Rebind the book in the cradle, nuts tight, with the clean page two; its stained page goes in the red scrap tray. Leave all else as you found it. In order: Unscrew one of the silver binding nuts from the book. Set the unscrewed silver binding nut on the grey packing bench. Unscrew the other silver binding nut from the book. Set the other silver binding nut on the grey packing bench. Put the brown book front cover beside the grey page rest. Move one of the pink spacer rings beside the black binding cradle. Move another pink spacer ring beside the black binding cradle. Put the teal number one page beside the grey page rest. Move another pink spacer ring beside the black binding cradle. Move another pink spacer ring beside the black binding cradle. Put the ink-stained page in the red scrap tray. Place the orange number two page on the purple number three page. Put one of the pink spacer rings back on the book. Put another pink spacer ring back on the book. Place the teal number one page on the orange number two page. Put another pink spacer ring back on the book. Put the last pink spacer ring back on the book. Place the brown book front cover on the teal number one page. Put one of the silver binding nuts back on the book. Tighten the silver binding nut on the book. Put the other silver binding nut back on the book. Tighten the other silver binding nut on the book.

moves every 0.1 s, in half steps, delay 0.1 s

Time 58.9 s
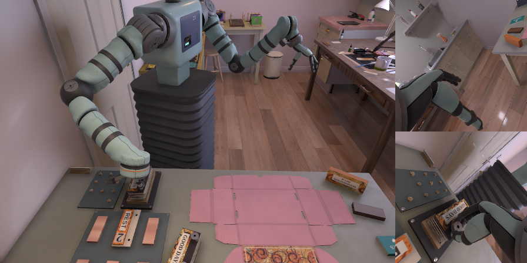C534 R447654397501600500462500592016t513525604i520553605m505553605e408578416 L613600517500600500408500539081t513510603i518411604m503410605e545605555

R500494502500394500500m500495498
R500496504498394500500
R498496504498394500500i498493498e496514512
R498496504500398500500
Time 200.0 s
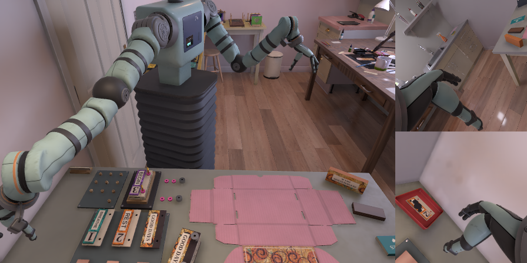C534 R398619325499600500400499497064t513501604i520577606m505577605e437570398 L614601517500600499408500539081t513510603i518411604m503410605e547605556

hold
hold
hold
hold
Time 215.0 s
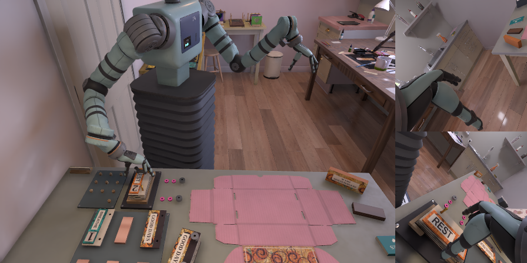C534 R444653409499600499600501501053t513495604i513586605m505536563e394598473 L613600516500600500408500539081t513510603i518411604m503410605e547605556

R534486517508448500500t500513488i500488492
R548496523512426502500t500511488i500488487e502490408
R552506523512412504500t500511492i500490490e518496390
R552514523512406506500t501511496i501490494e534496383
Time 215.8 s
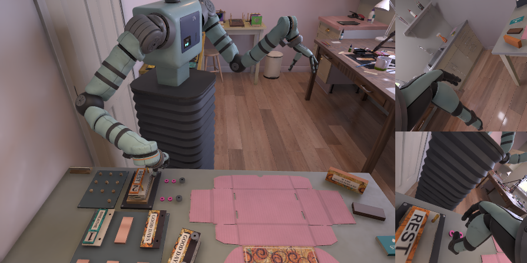C534 R463662418484599505533500594018t514518591i514561591m505536563e408599433 L613600516500600500408500539081t513510603i518411604m503410605e547605557

R518556510502446508500t499500500
R506538506500470504500t500502500i500499500
R500518504500486502500t501503499i501496499m500500499
Rt501502500i500499500m500501500
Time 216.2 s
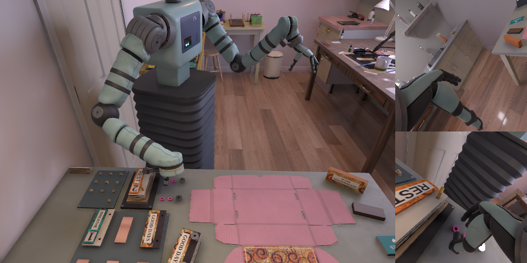C534 R465672419479598502505499600015t514519591i514558591m505536562e418603429 L613600516500600500408500539081t513510603i518411604m503410605e547605557

Rt501504499i501496499m500500499
Rt500501500i500502500m500500501
Rt500499500
hold
Rt500499500
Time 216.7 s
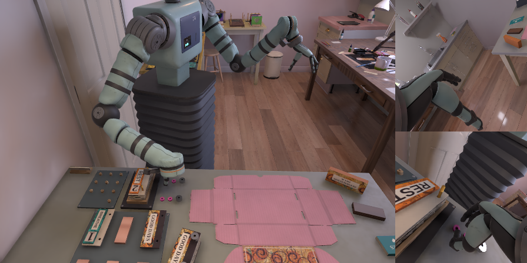C534 R465672419479598502505499600013t514521590i515558591m505536563e418603429 L613600516500600500408500539081t513510603i518411604m503410605e547605557

R498504504498500500500m500500499
R498512504
R498510504
R498506502
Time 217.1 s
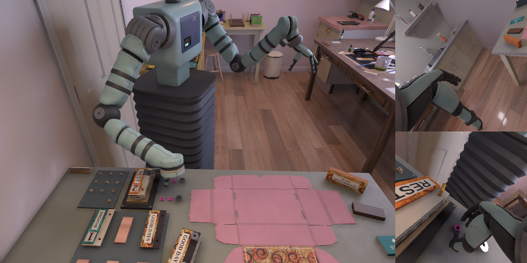C534 R465674419479598501505500600014t514521590i514558591m505536562e419604430 L613600516500600500408500539081t513510603i518411604m503410605e547605557

R500504502
R500500502
hold
Rt500502500i500498500
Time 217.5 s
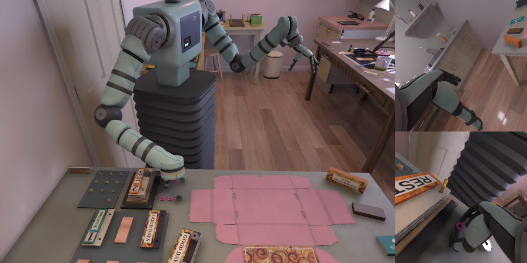C534 R465675419479598501505500600014t514521590i514558591m505536562e420605430 L613600516500600500408500539081t513510603i518411604m503410605e547605557

Rt500505500i500496500
hold
Ri500496500
Ri500496500
Rt500501500i500496500
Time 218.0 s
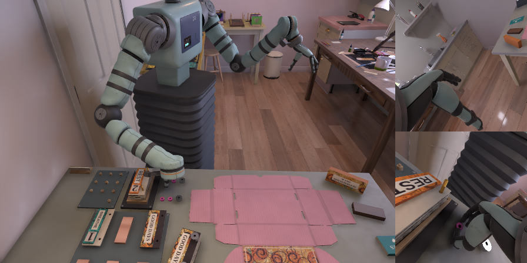C534 R465675419479598501505500600007t514525590i515553591m505536562e420605430 L613600516500600500408500539081t513510603i518411604m503410605e547605557

Rt500502500i500496500
Rt500502500
Rt500499500i500500501
Rt500500499i500498499
Rt501502498i501497498m500500497
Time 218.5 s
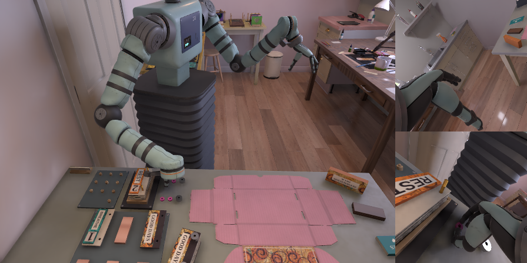C534 R465675419479598501505500600005t514526590i515551592m505536562e420605430 L613600516500600500408500539081t513510603i518411604m503410605e547605557

hold
Rt501504499i501497499
R500494502i500497499m500500497
R500490502
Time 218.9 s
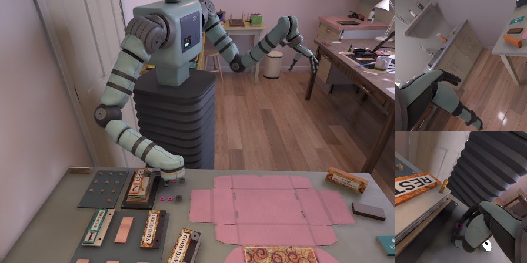C534 R465675419479598501505500600004t515527590i516550591m506536559e419605430 L613600516500600500408500539081t513510603i518411604m503410605e547605557

R498486502i500496499m500500497
R498484502m500500497
R498482502
R500484502
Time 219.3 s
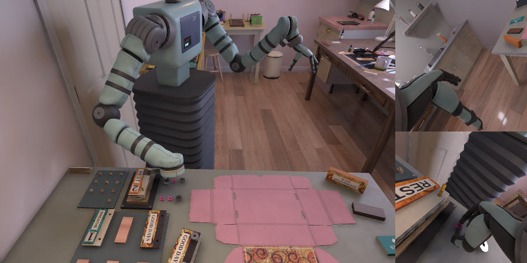C534 R465672419479598501505500600004t515526590i515550592m506537555e418603429 L613600516500600500408500539081t513510603i518411604m503410605e547605557

R500490502
hold
hold
R498484504
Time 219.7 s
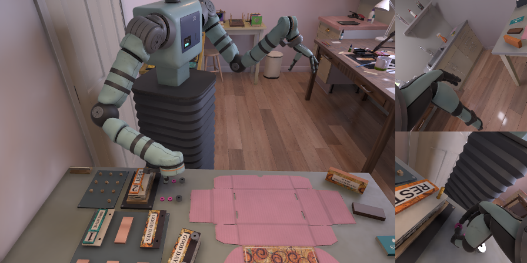C534 R465671419479598501505500600004t515526590i515550592m506536555e418603429 L613600516500600500408500539081t513510603i518411604m503410605e547605557

R498466504
R498446502500500498500
R496432502e474464480
R478426504e464456483
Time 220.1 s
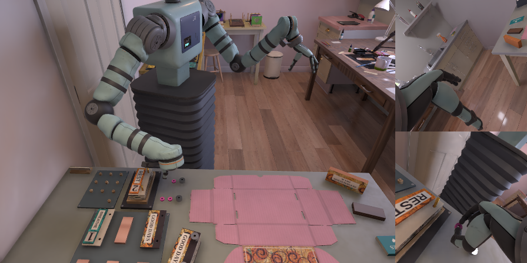C534 R464661419480598500505501600004t515526590i515550592m506536555e413597425 L613600516500600500408500539081t513510603i518411604m503410605e547605557

R458432505e452448491
R436454505e446454509
R426480507e448468527
R444504507e467490527
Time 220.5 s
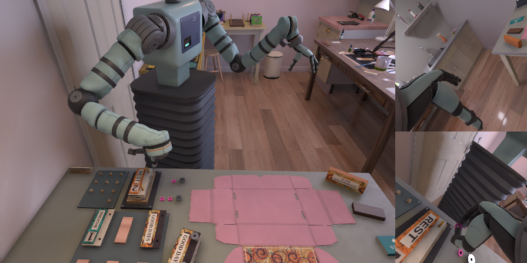C534 R452651420480598501505500600004t515526590i515550592m506536555e402587428 L613600516500600500408500539081t513510603i518411604m503410605e547605556

R470516503e488504520
R488516502e500510512
R496508502
hold
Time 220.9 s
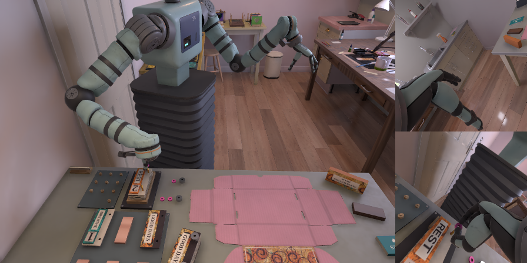C534 R448655420480598501505500600004t515526590i515550592m506536555e400589431 L613600516500600500408500539081t513510603i518411604m503410605e547605557

hold
hold
R500500502
R502504502500500502500
R502504502
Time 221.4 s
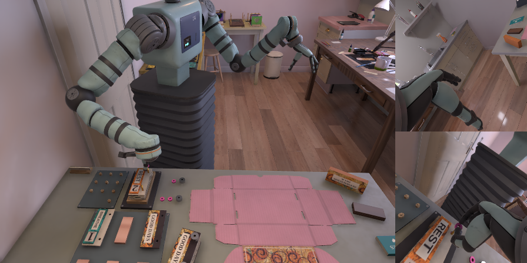C534 R448655420480598501505500600004t515526590i515550592m506536555e401589431 L613600516500600500408500539081t513510603i518411604m503410605e547605557

R500502502
R500504502
R500506502
R500508502
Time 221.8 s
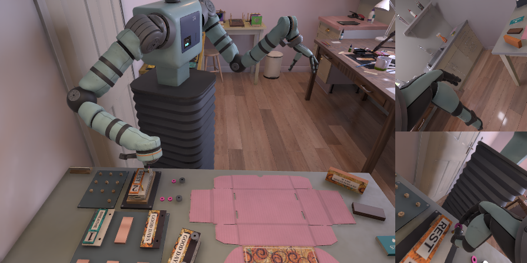C534 R448657420479598501505500600004t515526590i515550592m506536555e402590431 L613600516500600500408500539081t513510603i518411604m503410605e547605557

R500510502
R498510502
R500510504
R500510504t499503499i501496498m500501499
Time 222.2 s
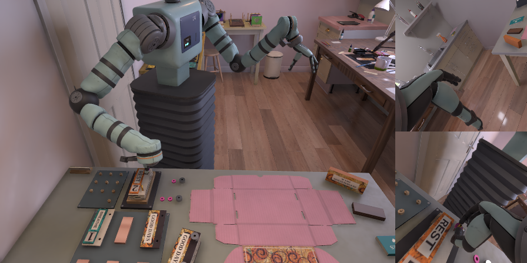C534 R448660420479598501505500600004t515526590i515550592m506536555e403592432 L613600516500600500408500539081t513510603i518411604m503410605e547605557

R500508502
R500504502
R500502502
Rt500501500i500499500
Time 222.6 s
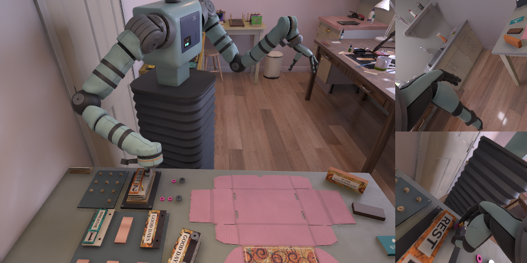C534 R448662420479598501505500600005t514526590i515550592m506537554e404593432 L613600516500600500408500539081t513510603i518411604m503410605e547605557

Rt501499500i500501500
Ri500502500
Rt500497500i499503500
Rt500493501i499508500m500499503
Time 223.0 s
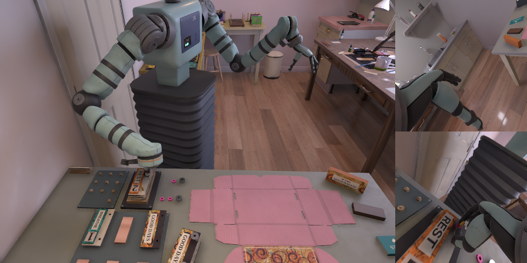C534 R448662420479598501505500600006t515526590i515551592m506537554e404594432 L613600516500600500408500539081t513510603i518411604m503410605e547605557

Rt500495500i499507500m500500505
Rm500500505
Rm500500505
Rm500500504
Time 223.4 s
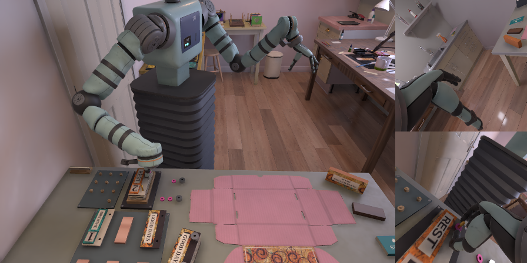C534 R448662420479598501505500600014t515521591i514558592m506537558e404594433 L613600516500600500408500539081t513510603i518411604m503410605e547605557

hold
hold
hold
hold
R500482502
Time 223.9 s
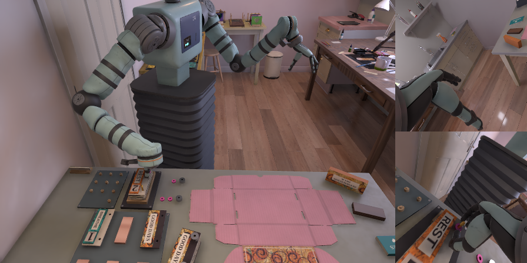C534 R448662420479598501505500600014t515520590i514558592m506537562e404594433 L613600516500600500408500539081t513510603i518411604m503410605e547605557

R500466500
R508450488e494474476
R521446472
R535468451
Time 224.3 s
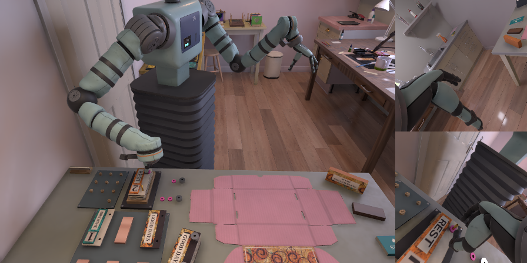C534 R450653417479598501505500600014t515520590i514558592m506537562e403588427 L613600516500600500408500539081t513510603i518411604m503410605e547606556

R547498431
R549526427
R545544433
R533560453e570550497
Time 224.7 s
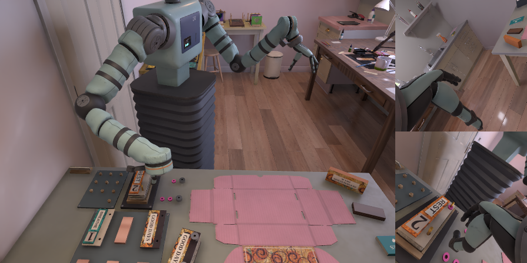C534 R460658401479598502505499600014t515520590i514558592m506537562e417592417 L613600516500600500408500539081t513510603i518411604m503410605e547605556

R521568472e562554513
R510556490
R502538500
R498518504
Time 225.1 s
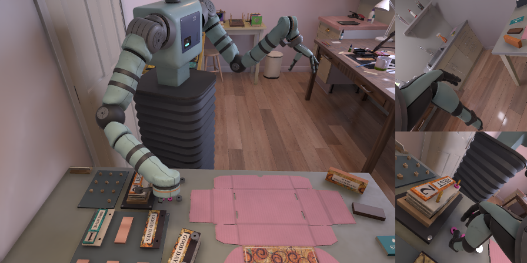C534 R463671397479598502505499600014t515520590i514558592m506537562e427600419 L613600516500600500408500539081t513510603i518411604m503410605e547605557

hold
hold
hold
R500506502
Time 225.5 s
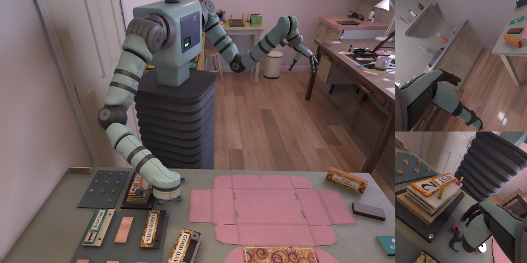C534 R463671397479598501505500600014t515520590i514558592m506537562e428601420 L613600516500600500408500539081t513510603i518411604m503410605e547605557

R498514502
R498512502
R498508502
R500504502
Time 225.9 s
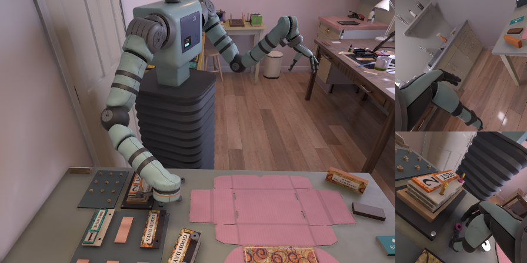C534 R463675397479598501505500600014t515520590i514558592m506537562e429602420 L613600516500600500408500539081t513510603i518411604m503410605e547605557

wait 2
R498498502t500503500i500497500
Rt500505500i500495500
hold
Ri501495500
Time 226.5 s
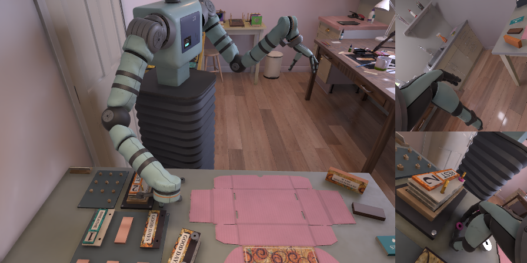C534 R463675397479598501505500600010t515523590i514555592m506537562e430602420 L613600516500600500408500539081t513510603i518411604m503410605e547605557

R500498502500498498500t500502500i501495500
Rt500502500
Rt499498500i500499500
R498498504t500500499i500498499m500500499
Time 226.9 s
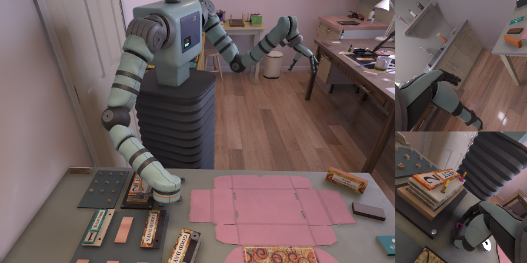C534 R463675397480598501504500600006t515525590i515551592m506537562e430603421 L613600516500600500408500539081t513510603i518411604m503410605e547605557

Rt500502499i500497498m500500497
Rt500504499i500496499
R498496502m500500497
R498492502m500500497
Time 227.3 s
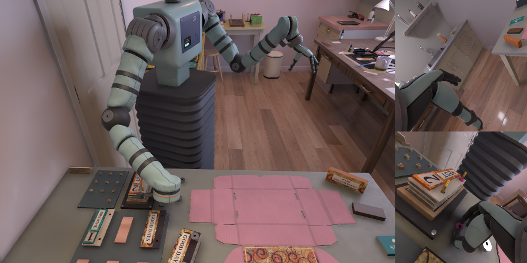C534 R463675397480598501504500600005t515525590i515550591m506537559e429603421 L613600516500600500408500539081t513510603i518411604m503410605e547605557

R500490502
R500486502i500498499m500500498
R500484502
R498484502
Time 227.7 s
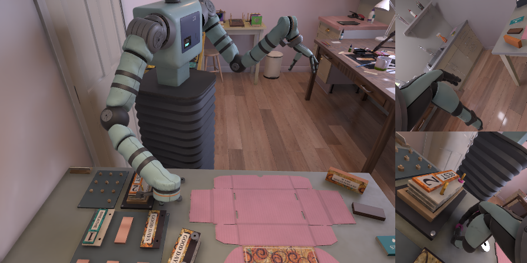C534 R463673397480598501504500600005t514526590i515549592m506537556e428601420 L613600516500600500408500539081t513510603i518411604m503410605e547605557

R498484502m500500501
R500488502
hold
hold
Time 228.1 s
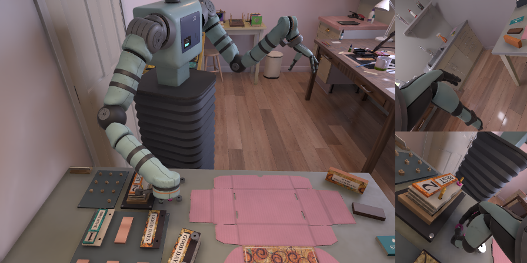C534 R463671397480598501504500600005t514526590i515549592m506537557e427600419 L613600516500600500408500539081t513510603i518411604m503410605e547605557

R500484502500502502500
R500468502
R498448502
R494432504e466464485
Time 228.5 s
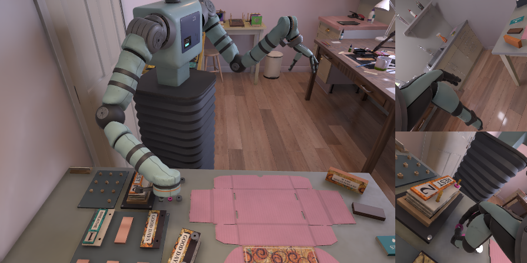C534 R463667397479598501505500600005t514526590i515549592m506537557e424596417 L613600516500600500408500539081t513510603i518411604m503410605e547605557

R478426504
R458432505
R436454505t501503499
R428482507t501504499i501496499m500500499
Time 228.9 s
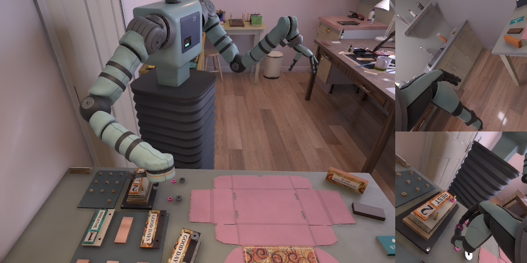C534 R457652398479598501505500600005t514526590i515549592m506537557e413586416 L613600516500600500408500539081t513510603i518411604m503410605e547605556

R444504505i501496498
R468516503m500500498
R486514504
R498508502t500503499i500497499
